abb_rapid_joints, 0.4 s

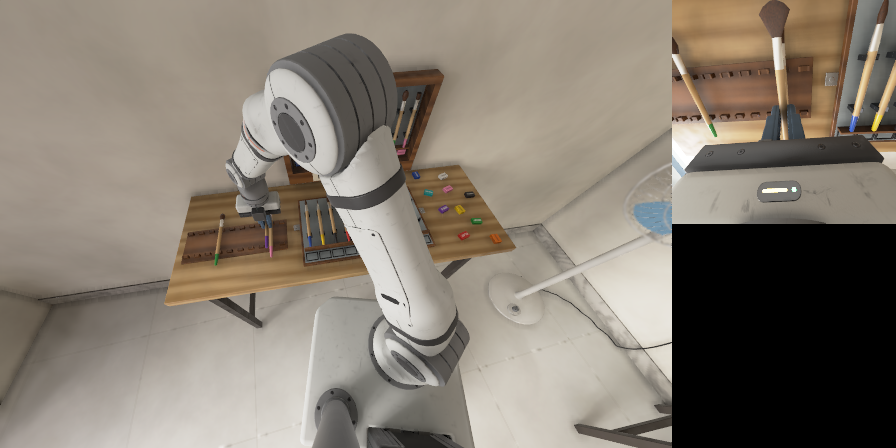R joints -52 29 109 3 41 35, 368 404 70, -2 4 -100, 24 -97 -5, 9. Torso joints 448. Base. Camera -6 155 655, 55 4 -83, 8 -100 0
MoveAbsJ [-51.6,28.6,108.8,3.4,41.3,35.0], vmax, fine, tool0;
g_MoveTo 9.4;
Set_torso [448.3];
Set_base [0.0,0.0,0.0];

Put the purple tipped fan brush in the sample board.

MoveAbsJ [-40.0,22.6,119.7,6.9,36.1,20.5], vmax, fine, tool0;
g_MoveTo 0.0;
